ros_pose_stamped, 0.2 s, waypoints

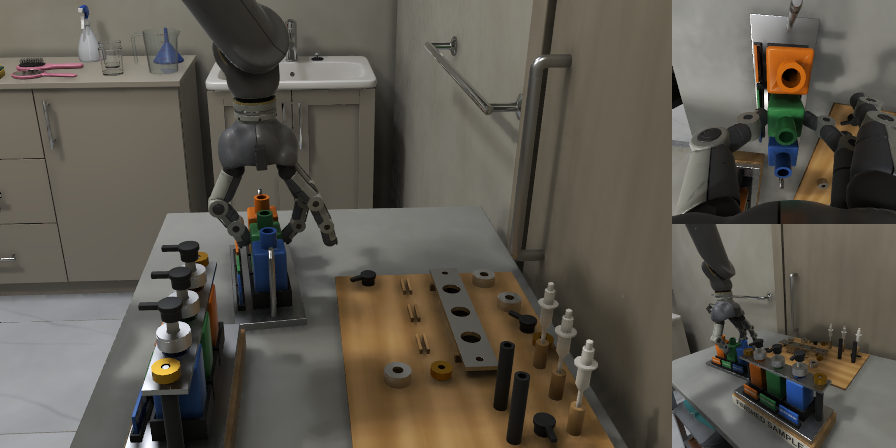R 436 354 91, 2 0 -100, 92 38 2, 41, tips 0 -32 175, 30 95 177, 0 33 177, -30 94 176. Camera 748 -539 537, -20 89 -42, 98 22 0
pose: {position: {x: 0.4355, y: 0.3538, z: 0.0910}, orientation: {x: 0.555, y: 0.832, z: 0.007, w: 0.008}}
gripper: {position: 0.0412}
thumb: {thumb_x: 0.0000, thumb_y: -0.0317, thumb_z: 0.1746}
index: {index_x: 0.0303, index_y: 0.0947, index_z: 0.1765}
middle: {middle_x: 0.0000, middle_y: 0.0328, middle_z: 0.1773}
ring: {ring_x: -0.0303, ring_y: 0.0942, ring_z: 0.1759}

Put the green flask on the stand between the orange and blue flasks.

pose: {position: {x: 0.4354, y: 0.3540, z: 0.0909}, orientation: {x: 0.555, y: 0.832, z: 0.006, w: 0.007}}
gripper: {position: 0.0458}
thumb: {thumb_x: 0.0000, thumb_y: -0.0351, thumb_z: 0.1747}
index: {index_x: 0.0303, index_y: 0.0947, index_z: 0.1766}
middle: {middle_x: 0.0000, middle_y: 0.0354, middle_z: 0.1773}
ring: {ring_x: -0.0303, ring_y: 0.0943, ring_z: 0.1758}
